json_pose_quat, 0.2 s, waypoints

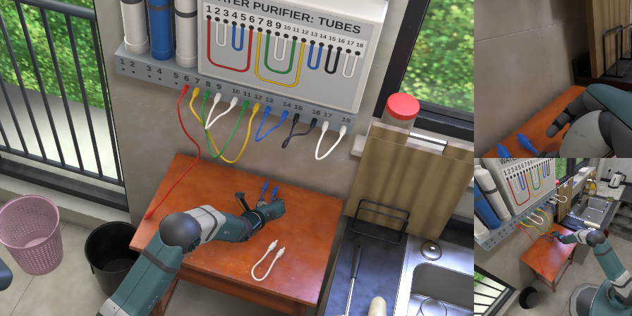R 764 -162 55, 71 36 -61, 47 -88 2, 12, tips 15 28 124, 15 66 125, 6 43 75. Base. Camera -333 -455 1649, 59 22 -78, 40 -91 4
{"arm": {"position": [0.764, -0.162, 0.055], "rotation": [0.099, -0.868, -0.221, -0.433], "gripper": 0.012, "thumb": [0.015, 0.028, 0.124], "index": [0.015, 0.066, 0.125], "middle": [0.006, 0.043, 0.075]}, "base": [0.000, 0.000, 0.000]}

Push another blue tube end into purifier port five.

{"arm": {"position": [0.791, -0.169, 0.047], "rotation": [0.112, -0.872, -0.205, -0.430], "middle": [0.006, 0.044, 0.074]}}
